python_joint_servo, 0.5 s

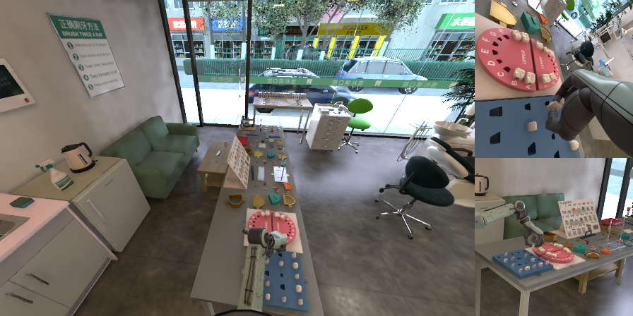R joints 7 1 103 -29 -82 32, 523 -148 65, -18 -12 -98, 71 -71 -4, 3, tips 22 39 129, 25 69 130, 8 54 76, -13 51 68. Torso joints 819. Base. Head 5 36. Camera 117 7 939, 81 7 -59, 8 -100 0
arm.servo_j([0.122, 0.022, 1.799, -0.510, -1.435, 0.560])
arm.gripper.move(0.003)
arm.move_thumb(0.022, 0.039, 0.129)
arm.move_index(0.025, 0.069, 0.130)
arm.move_middle(0.008, 0.054, 0.076)
arm.move_ring(-0.013, 0.051, 0.068)
torso.move(0.819)
base.move(0.000, 0.000, 0.000)
head.move(0.085, 0.626)

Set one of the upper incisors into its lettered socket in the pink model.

arm.servo_j([0.192, 0.084, 1.752, -0.142, -1.239, -0.104])
arm.gripper.move(0.000)
arm.move_thumb(0.023, 0.046, 0.126)
arm.move_index(0.025, 0.064, 0.128)
arm.move_middle(0.008, 0.053, 0.076)
arm.move_ring(-0.013, 0.050, 0.068)
